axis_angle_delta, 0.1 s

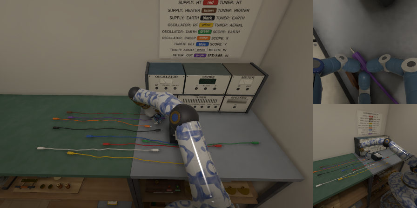R 647 137 6, 17 -52 -84, -26 79 -55, 11, tips 0 -16 132, 11 5 133, -11 5 133. Base. Head 1 39. Camera 25 153 620, 78 2 -63, 2 -100 0

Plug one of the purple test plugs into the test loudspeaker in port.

position: 0.1 -0.1 -0.3; rotation: -0.96 -0.29 0.03 0.1; gripper: 0.9; thumb: 0.0 0.0 0.0; index: -0.2 0.1 0.0; middle: 0.3 -0.1 0.0
base: 0.0 0.0 0.0
head: 0.0 0.1
